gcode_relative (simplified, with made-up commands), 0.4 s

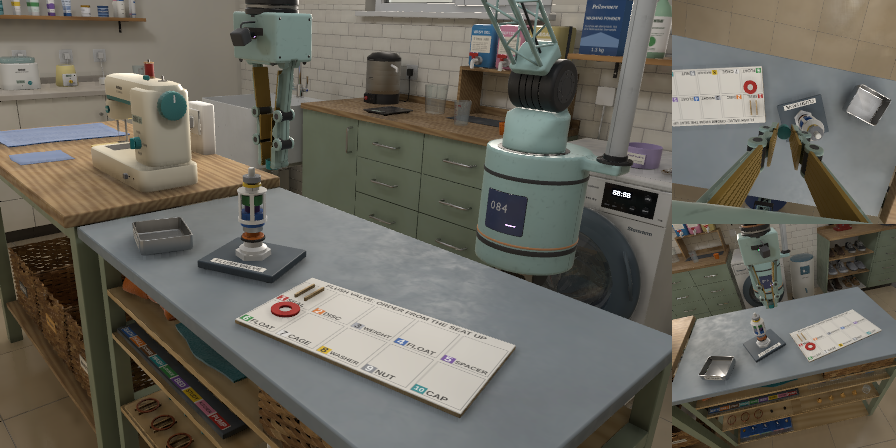R 929 -5 245, 0 -1 -100, 5 -100 1, 24. Camera 1530 843 477, -63 -70 -33, -75 66 3

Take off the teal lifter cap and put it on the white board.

G91 G1 X3.8 Y92.0 Z-31.5 A0.0 B0.0 C0.0 S0.0
